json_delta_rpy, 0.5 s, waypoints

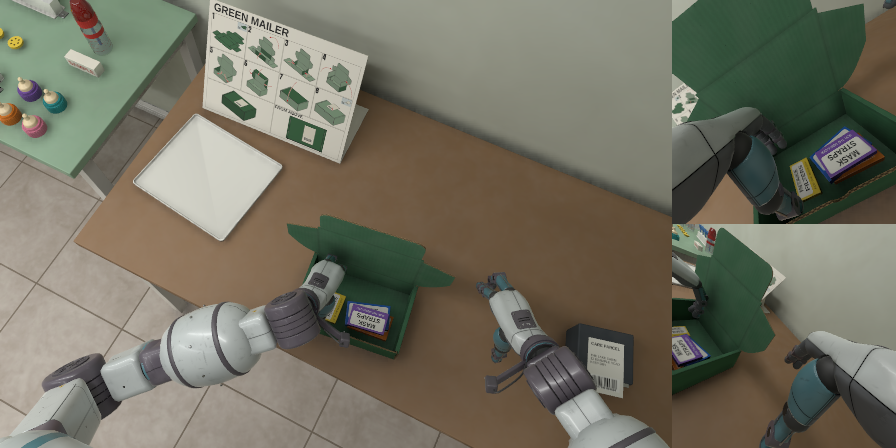R 575 -295 178, 12 7 -99, 88 45 14, 119, tips 22 -14 152, 30 129 154, 6 130 155. L 524 42 85, 2 -1 -100, -100 -5 -2, 82, tips 21 -3 153, 30 -106 155, 5 -105 154. Base. Camera 221 -93 1260, 37 14 -92, 37 -93 0

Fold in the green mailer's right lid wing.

{"right": {"position": {"x": 0.1, "y": -0.1, "z": -0.2}, "thumb": {"thumb_x": -0.6, "thumb_y": 0.0, "thumb_z": 0.1}, "index": {"index_x": 0.1, "index_y": 0.0, "index_z": 0.1}, "middle": {"middle_x": 0.2, "middle_y": 0.1, "middle_z": -0.6}}, "left": {"position": {"x": -3.1, "y": -0.3, "z": 33.1}, "rotation": {"roll": 0.2, "pitch": 0.3, "yaw": 0.0}, "grip": 0.72, "thumb": {"thumb_x": 0.0, "thumb_y": -1.4, "thumb_z": 0.0}, "index": {"index_x": 0.0, "index_y": -5.7, "index_z": -0.1}, "middle": {"middle_x": 0.0, "middle_y": -5.5, "middle_z": 0.0}}}
